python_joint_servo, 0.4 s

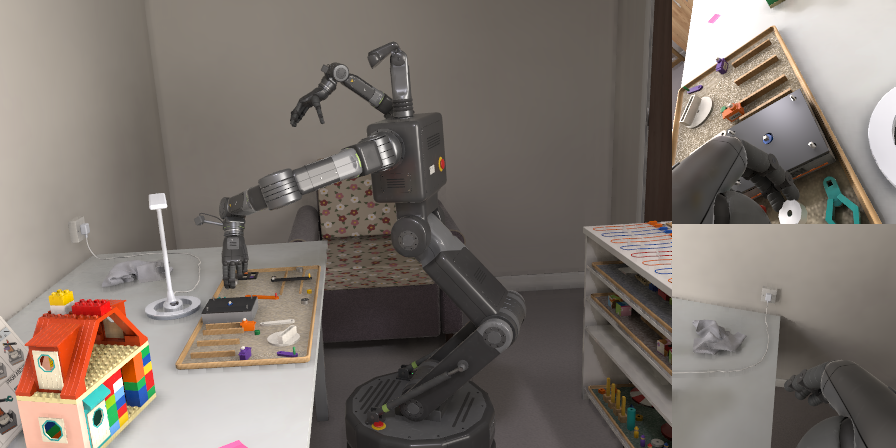R joints 105 61 -63 102 -82 83 -133, 461 -226 478, -5 41 -91, 99 12 0, 96, tips 15 -12 123, 21 106 124, 4 106 125, -13 107 122, -28 104 102. L joints 77 60 -94 93 66 -97 157, 431 433 71, 13 -10 -99, 50 -85 15, 17, tips 15 -30 124, 24 -63 125, 6 -62 125, -10 -42 56, -22 -42 51. Torso joints 286. Base. Camera -648 1992 696, 41 -88 -24, -91 -40 -7
right.servo_j([1.834, 1.066, -1.099, 1.786, -1.428, 1.442, -2.317])
right.gripper.move(0.096)
right.move_thumb(0.015, -0.012, 0.123)
right.move_index(0.021, 0.106, 0.124)
right.move_middle(0.004, 0.106, 0.125)
right.move_ring(-0.013, 0.107, 0.122)
right.move_little(-0.028, 0.104, 0.102)
left.servo_j([1.336, 1.056, -1.642, 1.617, 1.155, -1.691, 2.745])
left.gripper.move(0.017)
left.move_thumb(0.015, -0.030, 0.124)
left.move_index(0.024, -0.063, 0.125)
left.move_middle(0.006, -0.062, 0.125)
left.move_ring(-0.010, -0.042, 0.056)
left.move_little(-0.022, -0.042, 0.051)
torso.move(0.286)
base.move(0.000, 0.000, 0.000)

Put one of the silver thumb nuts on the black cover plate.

right.servo_j([1.832, 1.067, -1.100, 1.787, -1.429, 1.440, -2.317])
left.servo_j([1.356, 1.170, -1.685, 1.514, 1.113, -1.648, 2.658])
left.gripper.move(0.003)
left.move_thumb(0.016, -0.040, 0.121)
left.move_index(0.023, -0.057, 0.123)
left.move_middle(0.006, -0.057, 0.123)
left.move_ring(-0.011, -0.043, 0.056)
